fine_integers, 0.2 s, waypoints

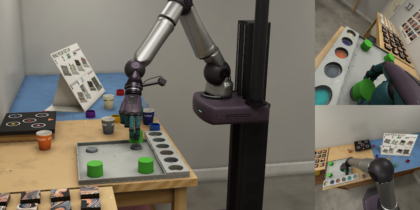R 465 334 899, -1 0 -100, 26 97 0, 42, tips 15 18 125, 24 75 126, 6 75 125, -10 42 56, -22 41 51. Base. Camera 686 1822 1399, -19 -95 -25, -98 19 1
46480,33394,89943,-4101,-31098,33,4201,1534,1768,12451,2364,7456,12552,602,7483,12505,-993,4240,5595,-2156,4125,5109,0,0,0

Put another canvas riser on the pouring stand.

46550,33384,88296,-4117,-31135,19,2707,1629,3273,12223,2269,6698,12441,604,6810,12328,-1041,4192,5638,-2114,4125,5109,-10,-20,-1
